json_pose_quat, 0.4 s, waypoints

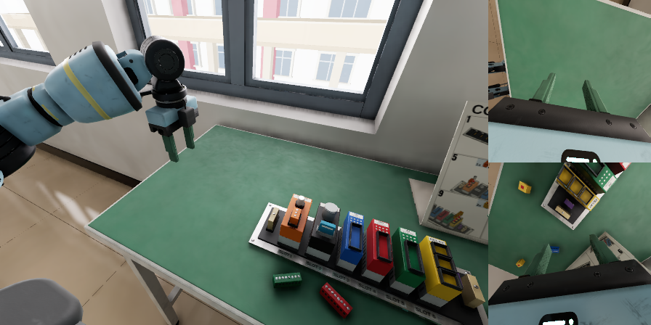R 570 -278 165, 0 0 -100, 64 77 0, 74. L 550 359 147, 1 0 -100, 100 -1 1, 53. Base. Camera 220 36 435, 73 34 -60, 42 -91 0
{"right": {"position": [0.570, -0.278, 0.165], "rotation": [0.002, -0.339, -0.941, 0.000], "gripper": 0.074}, "left": {"position": [0.550, 0.359, 0.147], "rotation": [0.002, 0.710, 0.704, 0.002], "gripper": 0.053}, "base": [0.000, 0.000, 0.000]}

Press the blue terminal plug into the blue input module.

{"right": {"position": [0.578, -0.370, 0.152], "rotation": [0.001, -0.452, -0.892, -0.002]}}
